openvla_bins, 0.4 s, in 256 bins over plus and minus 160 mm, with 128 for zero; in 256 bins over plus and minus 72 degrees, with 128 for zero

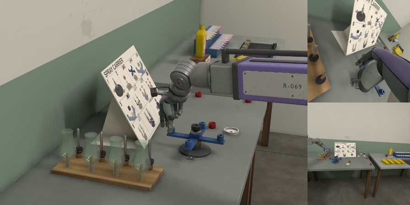R 43 74 1561, -1 94 33, -25 -33 91, 37, tips 15 21 122, 24 74 123, 6 74 123, -8 31 79, -18 32 71. Base. Camera 720, 2 -94 -33

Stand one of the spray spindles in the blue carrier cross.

104 137 103 128 103 119 103 128 128 128 128 128 128 128 128 128 128 128 128 128 128 128 128 128 128
